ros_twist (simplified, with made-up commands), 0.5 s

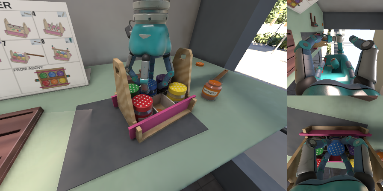R 349 -133 55, 0 0 -100, -60 -80 0, 42, tips 0 -27 122, 30 0 122, 0 29 122, -25 0 122. L 388 290 214, 17 -98 -1, 70 12 70, 91, tips 0 52 123, 52 0 123, 0 -52 123, -53 0 123. Base. Head -24 38. Camera 156 -35 185, 72 -32 -62, -40 -92 0

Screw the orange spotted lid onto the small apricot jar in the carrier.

right_twist: {linear: {x: 0.002, y: 0.000, z: 0.032}, angular: {x: 0.00, y: 0.00, z: 0.00}}
right_gripper: {position: 0.047}
right_thumb: {thumb_x: 0.000, thumb_y: -0.005, thumb_z: 0.001}
right_index: {index_x: 0.000, index_y: 0.000, index_z: 0.000}
right_middle: {middle_x: 0.000, middle_y: 0.004, middle_z: 0.001}
right_ring: {ring_x: -0.010, ring_y: 0.000, ring_z: 0.001}
left_twist: {linear: {x: 0.000, y: 0.000, z: 0.000}, angular: {x: 0.00, y: 0.00, z: 0.00}}
left_gripper: {position: 0.092}
left_thumb: {thumb_x: 0.000, thumb_y: 0.000, thumb_z: 0.000}
left_index: {index_x: 0.000, index_y: 0.000, index_z: 0.000}
left_middle: {middle_x: 0.000, middle_y: 0.000, middle_z: 0.000}
left_ring: {ring_x: 0.000, ring_y: 0.000, ring_z: 0.000}
cmd_vel: {linear: {x: 0.000, y: 0.000}, angular: {z: 0.000}}
head: {pan: 0.00, tilt: 0.00}
